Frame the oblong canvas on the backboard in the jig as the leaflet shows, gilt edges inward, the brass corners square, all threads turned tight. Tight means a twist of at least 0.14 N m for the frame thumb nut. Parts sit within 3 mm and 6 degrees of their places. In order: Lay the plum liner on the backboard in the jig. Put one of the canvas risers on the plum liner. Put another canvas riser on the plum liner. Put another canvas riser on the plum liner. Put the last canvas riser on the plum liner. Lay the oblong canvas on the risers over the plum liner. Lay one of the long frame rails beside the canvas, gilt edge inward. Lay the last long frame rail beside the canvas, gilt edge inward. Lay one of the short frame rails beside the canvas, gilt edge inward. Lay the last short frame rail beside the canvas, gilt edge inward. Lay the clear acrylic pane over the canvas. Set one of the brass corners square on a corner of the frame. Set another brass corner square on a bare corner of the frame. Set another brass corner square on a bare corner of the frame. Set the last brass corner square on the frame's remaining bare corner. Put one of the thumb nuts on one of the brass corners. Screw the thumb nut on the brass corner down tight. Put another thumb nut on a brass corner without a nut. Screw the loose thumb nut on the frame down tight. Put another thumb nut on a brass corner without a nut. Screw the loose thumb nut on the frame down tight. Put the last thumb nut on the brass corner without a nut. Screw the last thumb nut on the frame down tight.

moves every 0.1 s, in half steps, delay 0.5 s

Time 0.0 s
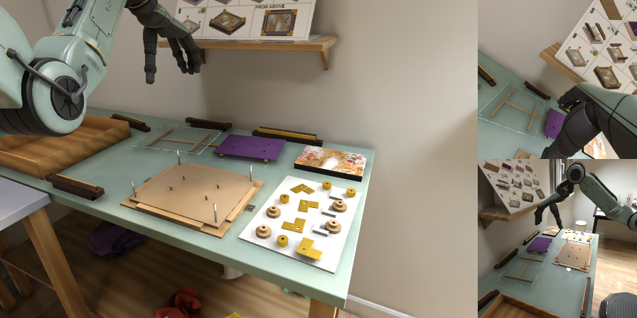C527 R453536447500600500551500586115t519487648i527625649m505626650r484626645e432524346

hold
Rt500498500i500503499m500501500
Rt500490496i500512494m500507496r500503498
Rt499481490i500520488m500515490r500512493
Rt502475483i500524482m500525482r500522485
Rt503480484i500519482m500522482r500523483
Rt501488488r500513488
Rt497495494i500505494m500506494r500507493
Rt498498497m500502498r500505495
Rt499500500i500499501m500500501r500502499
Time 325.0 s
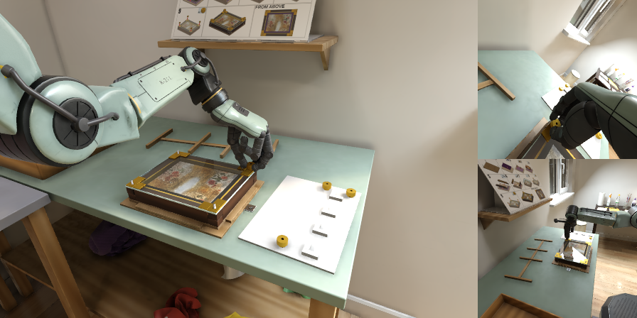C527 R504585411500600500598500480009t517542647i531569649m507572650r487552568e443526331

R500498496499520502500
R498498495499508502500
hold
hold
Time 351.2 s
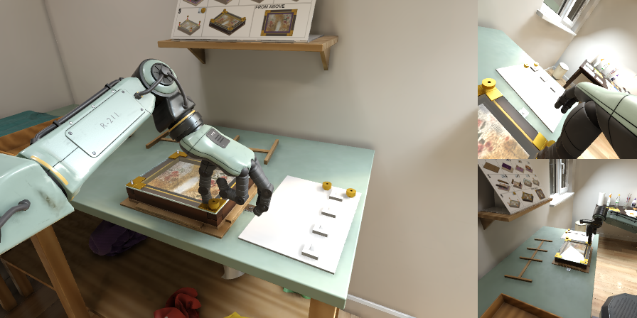C527 R496585371502600499596498472090t522498648i531608650m508608650r487549580e431540297

R500502473t492506500
R489502472t488507500
R481502475t485502500
R475502483t487496499
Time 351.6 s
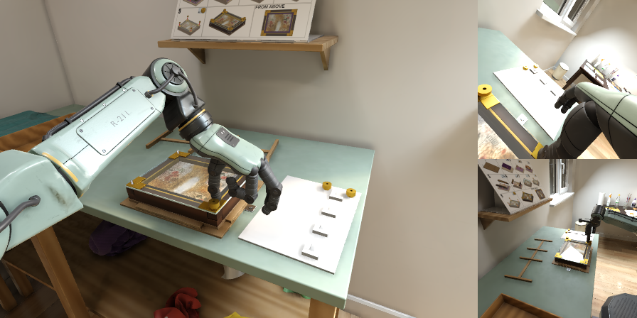C527 R500584370502600500596498471086t525503648i531608650m508608650r487549580e432539297

R473504495t492492499
R475502510t498491500
R485500517t504494500
R494500521t507495501
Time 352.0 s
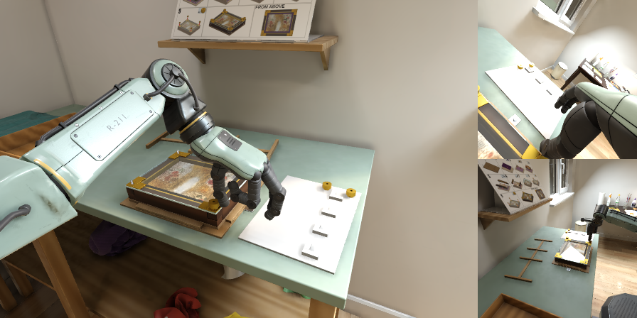C527 R499584365502600500596498471074t519515649i531608650m508608650r487549580e431540293

R501500521t509497501
R509500522t510499501
R516500517t509502500
R522500509t508504500
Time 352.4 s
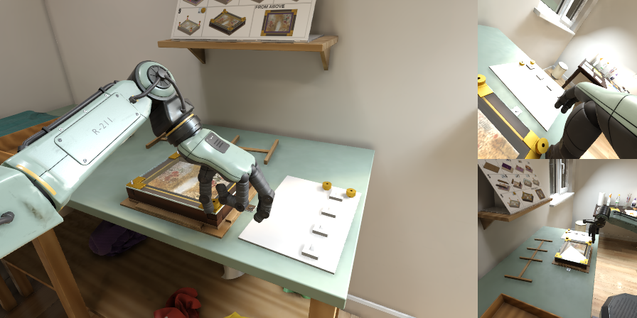C527 R494585366502600500596498472082t511506648i531608650m508608650r487549580e429540292

R524498501t505506500
R522498491t502508501
R518500482t498508501
R510500476t496508501
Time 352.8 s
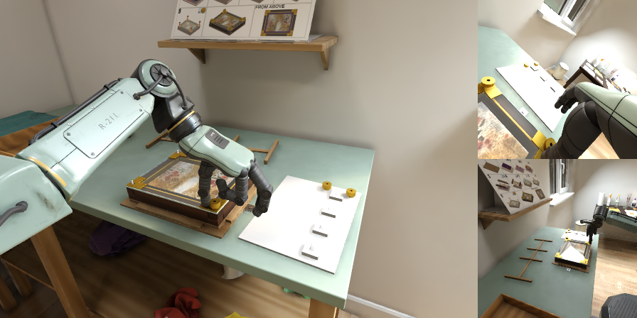C527 R495585370502600499596498472089t518499648i531608650m508608650r487549580e431540295

R500502473t493506500
R491502473t490503500
R484502479t488499500
R476502486t487494499
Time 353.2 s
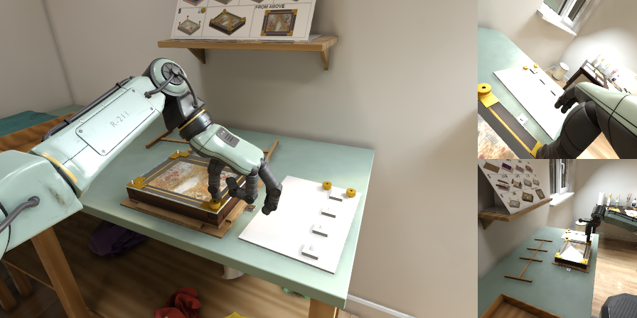C527 R500584370502600500596498472085t527503649i531608650m508608650r487549580e432539297

R472504497t490489499
R474504507t494485499
R480502517t500485499
R491500522t503489499
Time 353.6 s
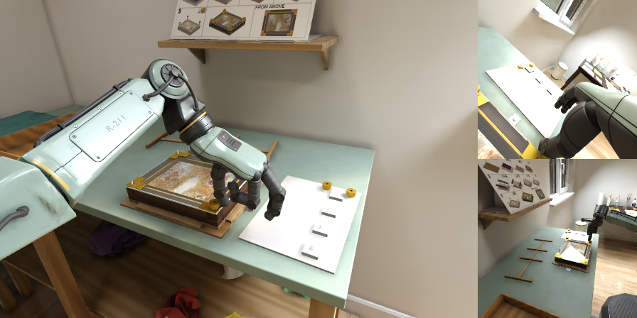C527 R499584365502600500596498471073t524516649i531608650m508608650r487549580e431540293

R502500523t505493500
R510500521t506498500
R515500514t506501501
R521500508t505504501
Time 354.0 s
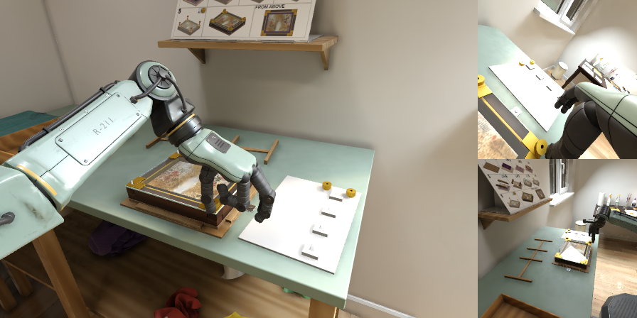C527 R494585366502600500596498472084t511505648i531608650m508608650r487549580e429540292

R522500500t504506501
R523500489t503508501
R516500481t500509501
R510500476t497511501
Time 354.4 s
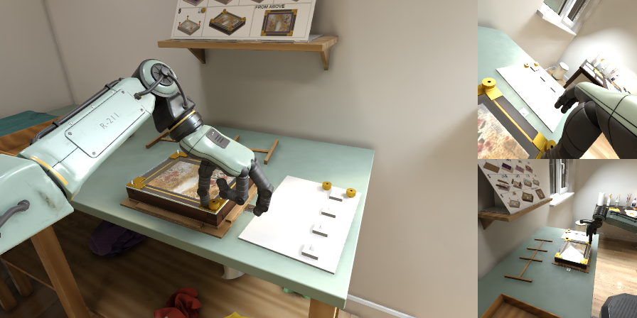C527 R495585370502600499596498472091t516497647i531608650m508608650r487549580e431540296

R501500471t493512501
R492502471t490511500
R485502477t488508500
R479502480t483508500
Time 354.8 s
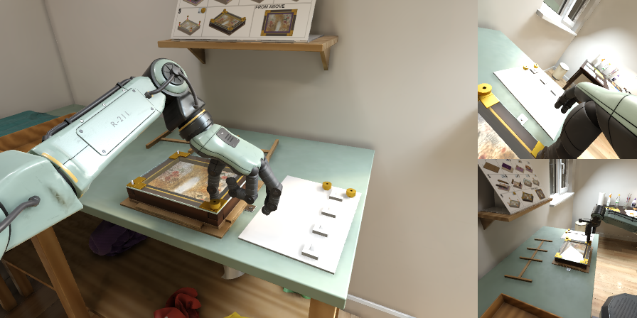C527 R499585370502600500596498472092t525497648i531608650m508608650r487549580e432539297

R474504485t480505500
R473504491t477501499
R477504497t474496499
R482504504t471490499
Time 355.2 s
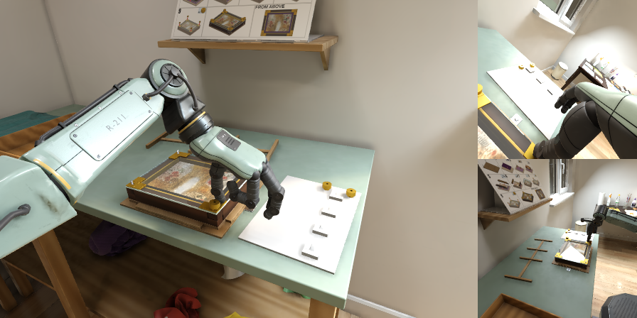C527 R499584367502600501595498470082t535506649i531608650m508608650r487549580e431540294

R490504506t473485498
R497504505t471481497
R504504502t472479496
R511504496t474479495
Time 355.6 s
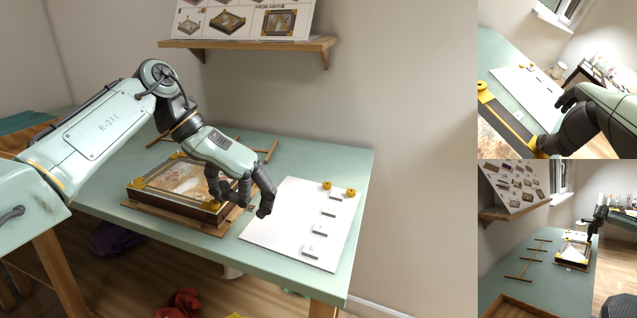C527 R496584368503600501595498469069t533519648i531608650m508608650r487549580e430540294

R513504488t477480494
R512502481t480483494
R506502474t482487494
R499502466
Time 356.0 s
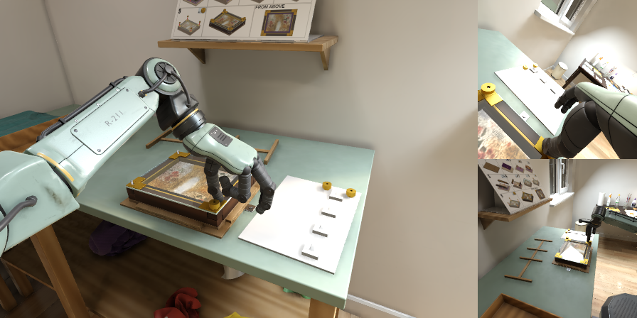C527 R497584372502600500595498470074t519514649i531608650m508608650r487549580e432539298

R492502462t481494496
R485502463t478498496
R477502466t477500496
R472504470t475501496
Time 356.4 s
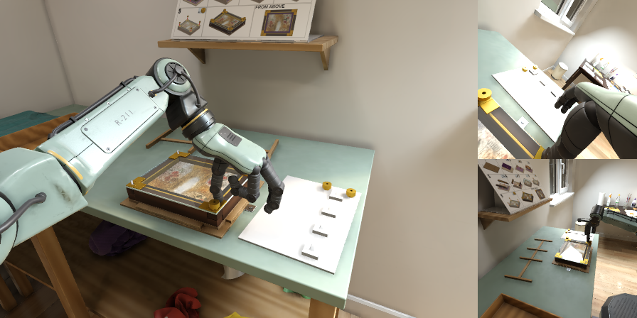C527 R501585371502600501595498470089t518499648i531608650m508608650r487549580e433539298

R472504475t471501495
Rt469499495
Rt469496495
Rt470494495
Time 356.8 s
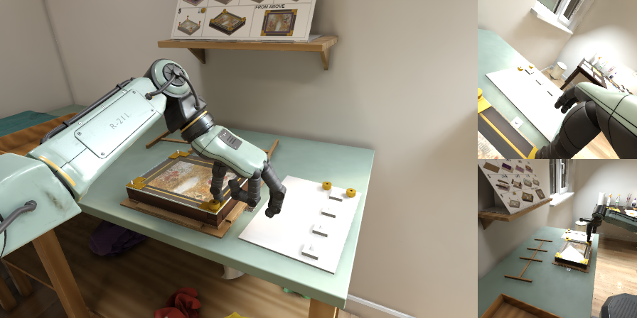C527 R500584368503600501595498468090t528498648i531608650m508608650r487549580e432540296

hold
Rt474493496
Rt478493496
Rt480492496
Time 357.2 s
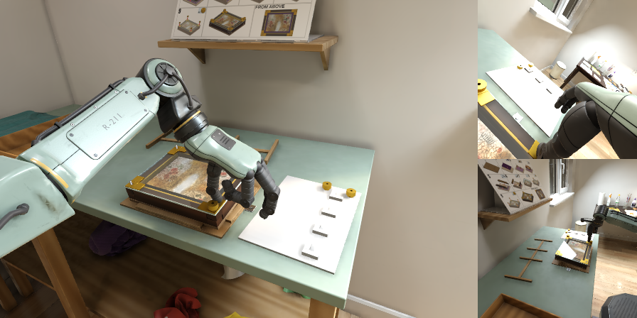C527 R498584367503600501595498468083t528506648i531608650m508608650r487549580e431540294

Rt480491496
R495504493t480491497
R506500519t481490497
R512498533t484491497
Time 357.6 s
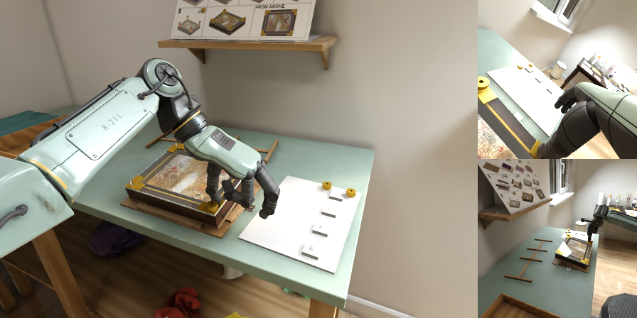C527 R497584367503600501595498468084t528504648i531608650m508608650r487549580e430540294

R512496526t489494497
R507498513
R503500504t505505502
R502500501t507509504
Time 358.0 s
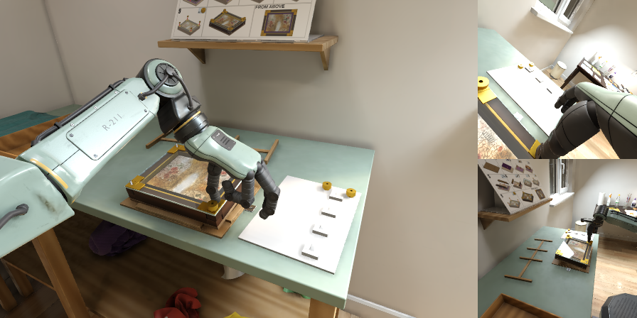C527 R498584368502600501595498469087t528501647i531608650m508608650r487549580e431540294

Rt503510504
Rt501506502
Rt499503500
Rt500501500
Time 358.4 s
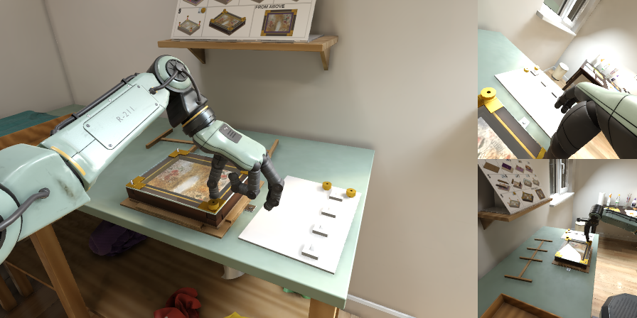C527 R500584373502600499596498471094t516495645i531608650m508608650r487549580e433539300

R504500493
R515500479
R517500466
R506500461
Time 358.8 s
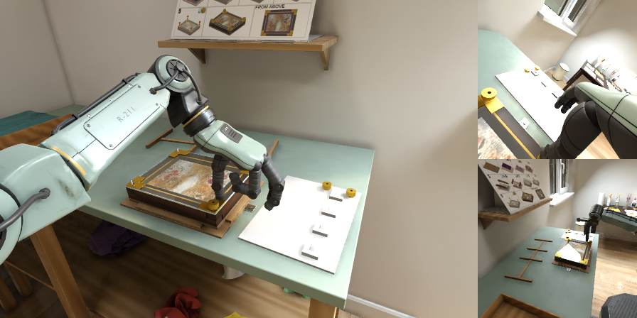C527 R500584373502600500596498472084t520504649i531608650m508608650r487549580e433539300

R492500462
R476500468
R466500478
R461500494
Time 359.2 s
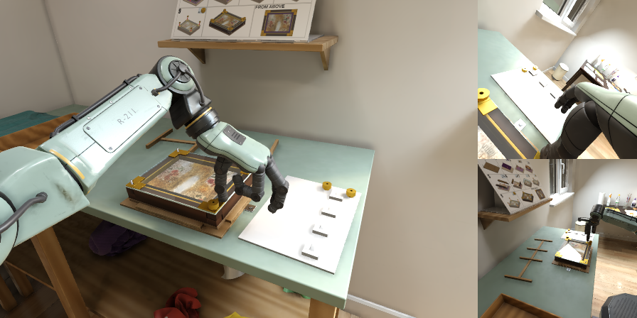C527 R503584369502600500596498472084t520504649i531608650m508608650r487549580e433539297

R462500514
R470500543
R480500548
R490500529
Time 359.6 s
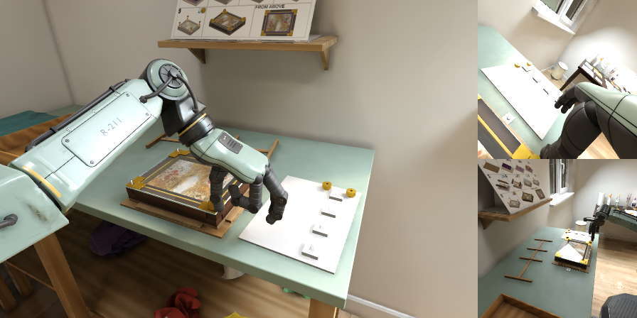C527 R498584362502600500596498472084t520504649i531608650m508608650r487549580e429540290

hold
hold
hold
hold
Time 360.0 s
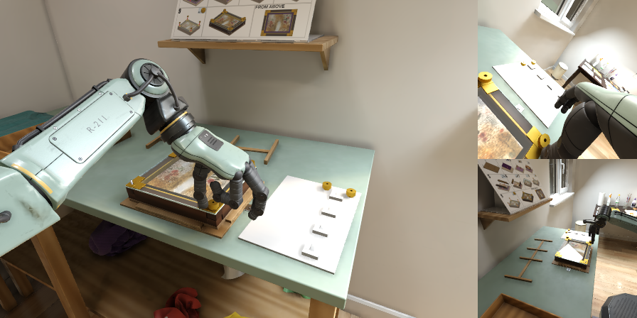C527 R492584367502600500596498472084t519504649i531608650m508608650r487549580e429540292

hold
hold
R497476505500494500500
R496454513501486503500
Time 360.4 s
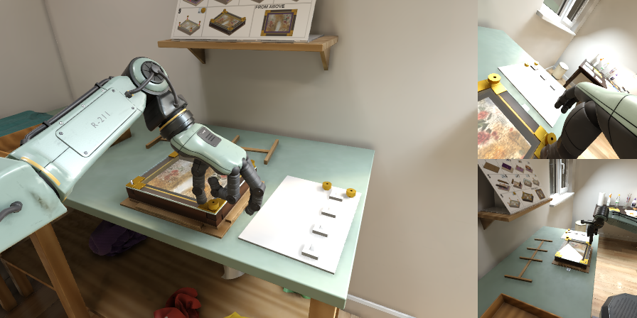C527 R491584369502600500596498472084t519504649i531608650m508608650r487549580e430540295

R491462536501470507500
R486482555502456510500
R483494565499448511500
R484500568499446511500
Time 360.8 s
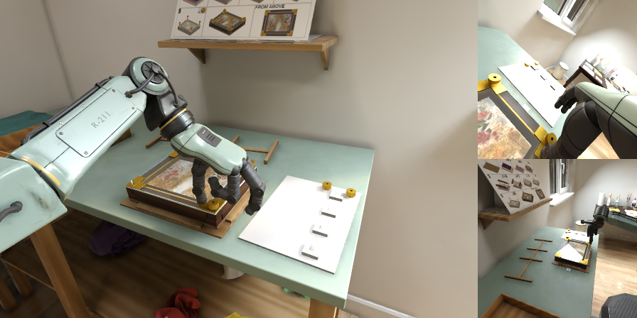C527 R491583370502600499596498472084t519504649i531608650m508608650r487549580e430540294

R483504565499446511500
R483504565499448511500
R482504567498448513500
R484504568496446512500
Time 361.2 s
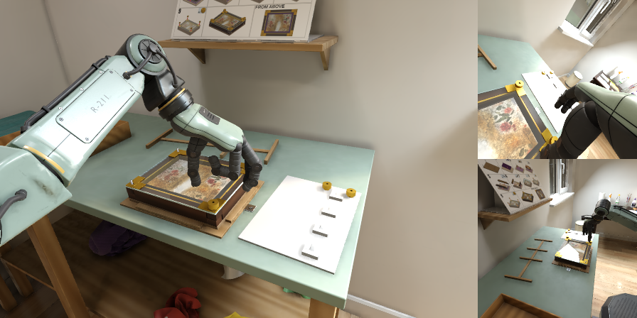C527 R488576381495600499600505504084t519504649i531608650m508608650r487549580e431539298

R482504567496446509500
R481504569496446509500
R481504569496448509500
R483504565494450508500
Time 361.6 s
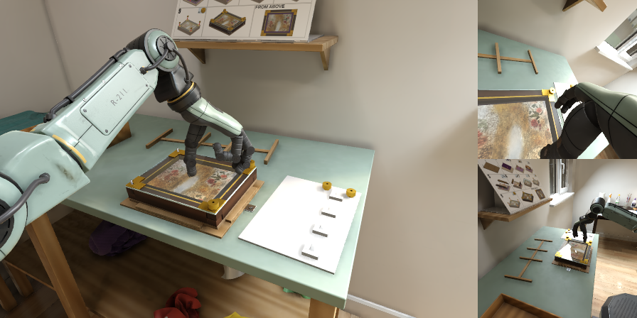C527 R484577395488599493589514543084t519504649i531608650m508608650r487549580e434538305

R485504553495458506500
R487502538496470504500
R493502519499484502500
R499500506
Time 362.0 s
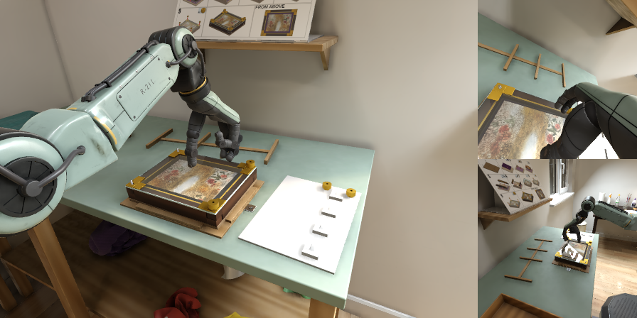C527 R480578408486598484567521571084t519504649i531608650m508608650r487549580e438535313

hold
hold
hold
hold
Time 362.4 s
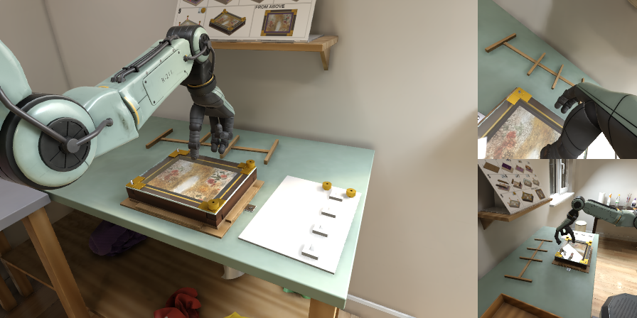C527 R477578418488596476544527586084t519504649i531608650m508608650r487549580e443530325

hold
R498516499
R497532496
R496536496
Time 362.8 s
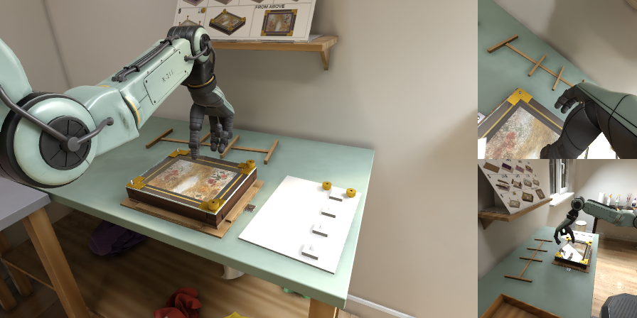C527 R477579419488596476543526586084t519504649i531608650m508608650r487549580e443529325

R497528496
R498516495
R498504495
R498498495
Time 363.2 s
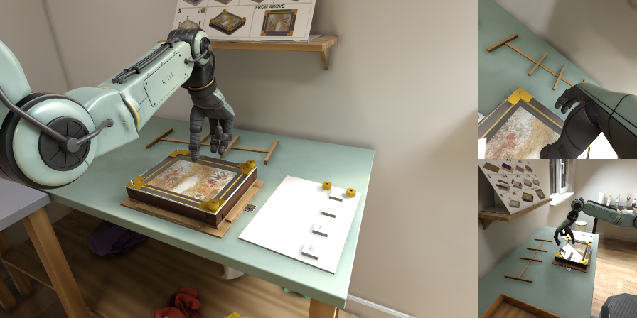C527 R477581418488596476543527586084t519504649i531608650m508608650r487549580e443530325

R497500496
R497500496
R498500495
hold
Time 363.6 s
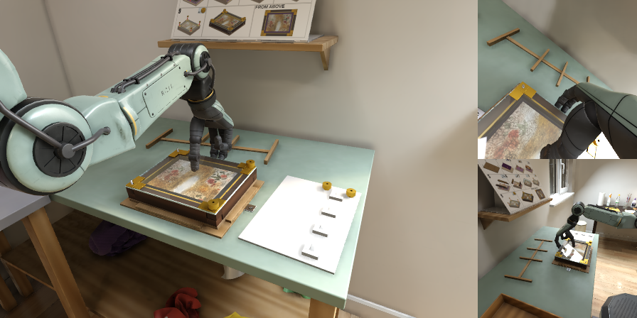C527 R476586417488596476543527586084t519504649i531608650m508608650r487549580e442530324

hold
Ri499498500
Rm500498500
hold
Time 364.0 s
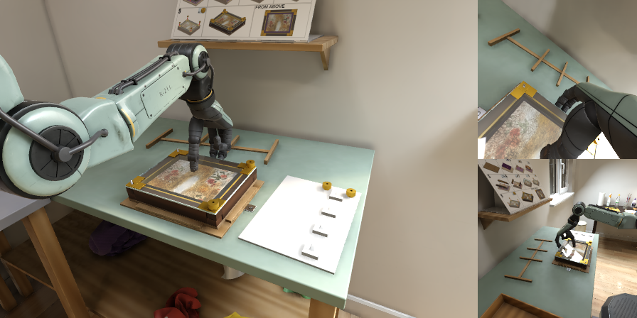C527 R476586417488597477543526586085t519504649i531608650m508608650r487549580e442531323

Ri500497500
R499500497
R497500496m500497500
hold
R498500495
R496500494i500496501
Rm500496500
hold
R498502495i499494501m500495500
Ri499494500
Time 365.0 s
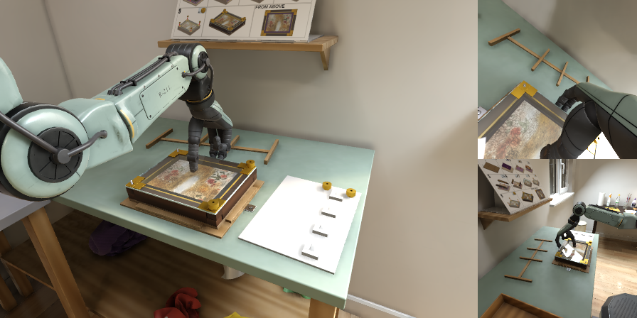C527 R476586416488597477543526586086t519504649i531609650m508609650r487549580e441531322

Rm500494500
Ri500494500
R497500496
R498500504i500493501m500494500
R497500514
R481500520
R461500523
R454500524i500499499
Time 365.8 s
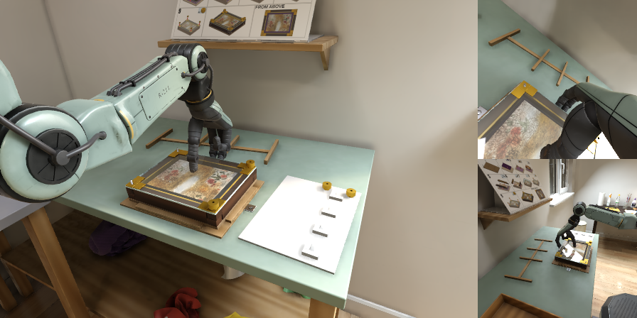C527 R476586416488597477543526586086t519504649i531609650m508609650r487549580e441531322

R455500522i500500499m500501499
R462500514i500501499m500503500
R470498505i500502500m500504500
R482498500i500502500
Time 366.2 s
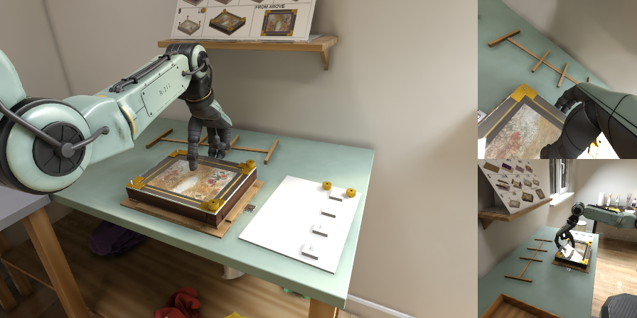C527 R473586419488596476543526586081t519504649i531604651m508604650r487549580e441530325

R493500496
R498500495
R498500495i500499500
R498502495i500499501
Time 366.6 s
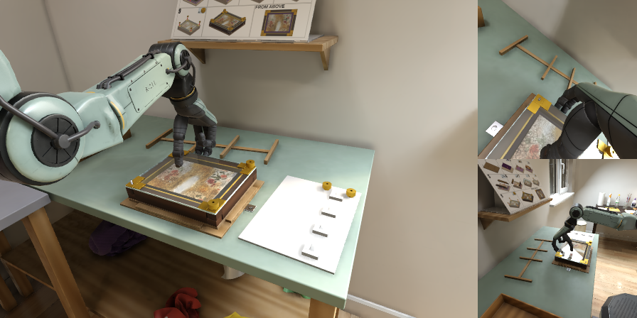C527 R464586424488596476543526586082t520504649i531605650m508606650r487549580e438530326

R497502492m500498500
Ri500497501
hold
R499500497i500495500m500495500
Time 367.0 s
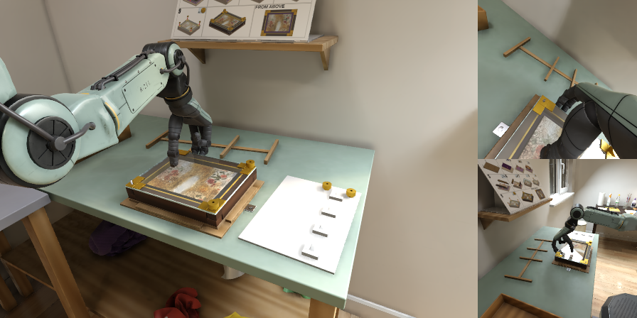C527 R463586423488597477543526586085t520504649i531608649m508609650r487549580e437530326

hold
Ri499494500m500495500
Rm500494500
R499498497
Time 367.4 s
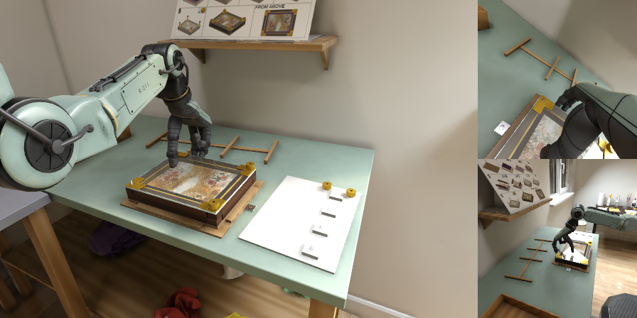C527 R462586423488597477543526586087t520504649i531610650m508611650r487549580e437531325

R503492504i500494500
R506482510m499494500
R506470510i500495501
R504464506m500498500
R501476503i500503500m500503500
hold
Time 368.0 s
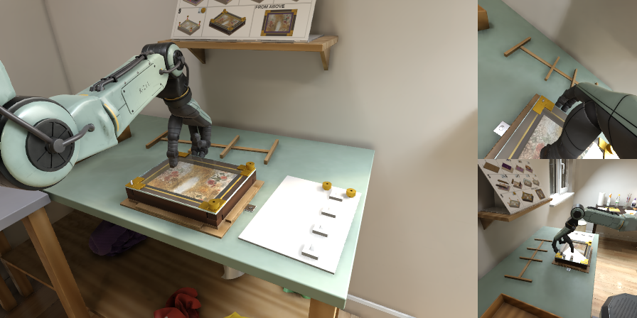C527 R462586423488597477543526586086t520504649i530609650m508609650r487549580e437530325

Ri500504499m500503500
hold
hold
hold
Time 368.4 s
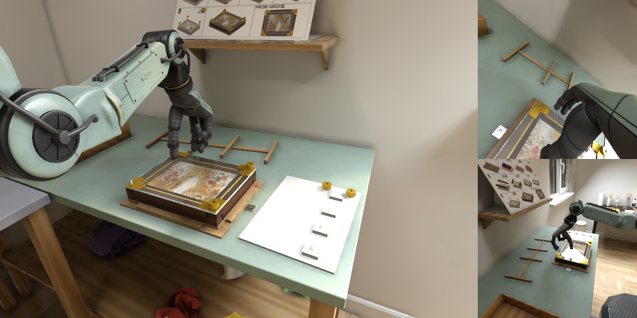C527 R463580425488597477543526586081t520504649i530604651m508604650r487549580e438529328

R508496479503500499500t500503500i500495500m500496500
R517492457505500498500t500507500i500492500m500493500
R521492445505500498500t500510500i500489500m500490500
R522492444506498496500t500511500i500489500m500490500
R523492440506500496500t500511500i500489500m500489500
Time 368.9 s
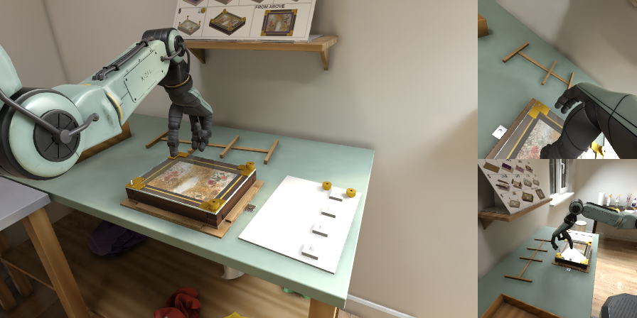C527 R463580425488596476543526586084t520504649i530608650m508607650r487549580e438529328

R525492437506500496500t500510500i500489500m500489500
R526490435507500495500t500509500i500489500m500489500
R524490434507500495500t500509500i500490500m500490500
R524492434508500497500t500510500i500496500m500495500
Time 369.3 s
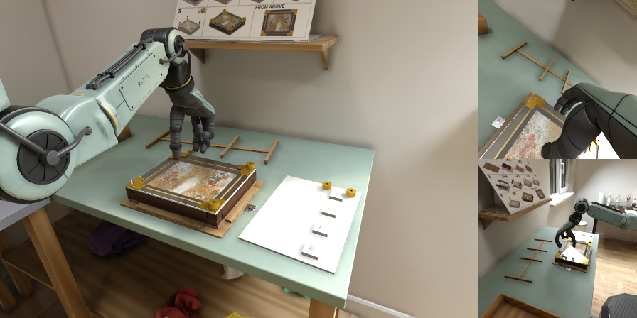C527 R466578417489597480544523587070t520511649i530600650m508600650r487549580e438533320

R526492435508500497500t500503500i500497500m500496500
R525492437506500496500t500504500
R523494436506500496500t500502499m500498499
R524496434506500496500t500501500m501500500
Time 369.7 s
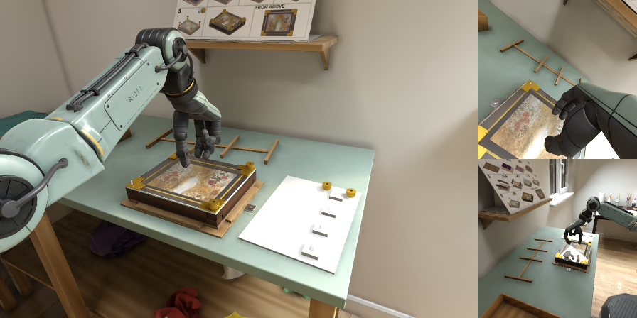C527 R472576402494599487544515589040t520525649i530584650m508584650r487549580e434538303

R525500437507500495500t500501500
R521508445506500496500
R517514457504500497500
R513520471502500496500
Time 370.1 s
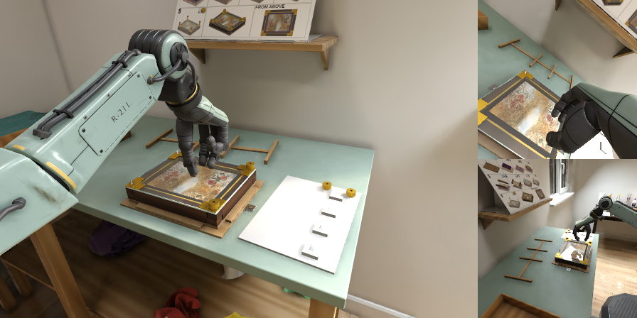C527 R478574388496600493544508589028t520531649i530579650m508579650r487549580e430540289

R507524481501500498500
R504518491
hold
R500500500
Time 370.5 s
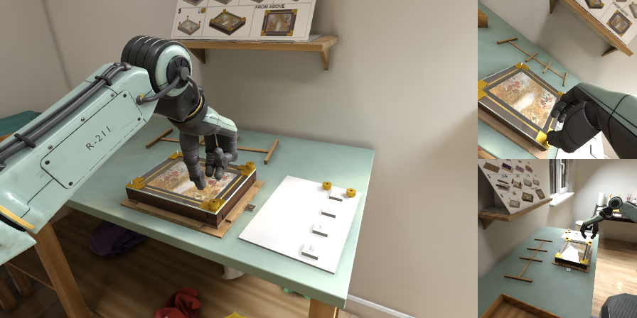C527 R482574376499600499544502590027t520533649i530579650m509579650r487549580e425541281

hold
hold
hold
hold
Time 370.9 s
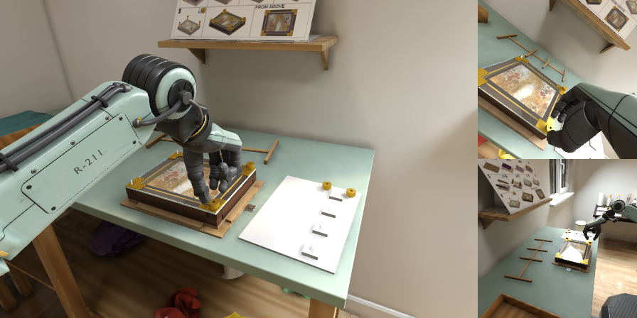C527 R484579371500600500544500590027t520533649i530579650m509579650r487549580e422541278

R500512500
R500524500
R499530497
R499526497
R499516497
hold
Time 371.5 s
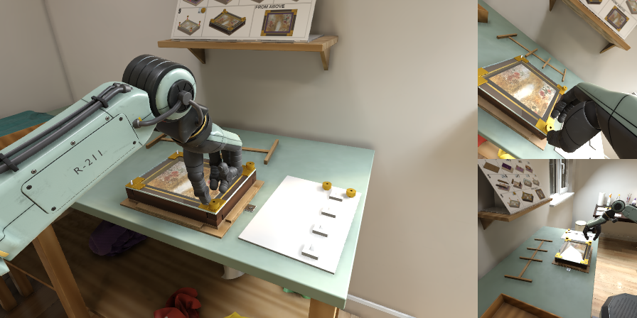C527 R484579371500600500544500590027t520533649i530579650m509579650r487549580e422541278

hold
hold
hold
hold
